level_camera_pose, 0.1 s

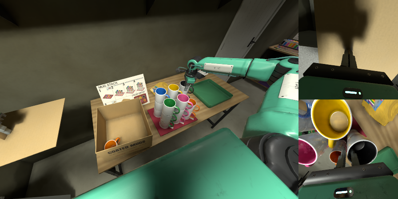R 281 516 578, -1 100 1, 11 -1 99, 17. L -663 444 195, 0 100 -1, 92 0 40, 2. Base. Head -22 48. Camera 802, 0 75 67, 100 0 0
R570629395499600501511499599017 L334611299500600499592500540002 B500500500 E500500

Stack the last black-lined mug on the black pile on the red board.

R570628395 L334611299500600499592500540000
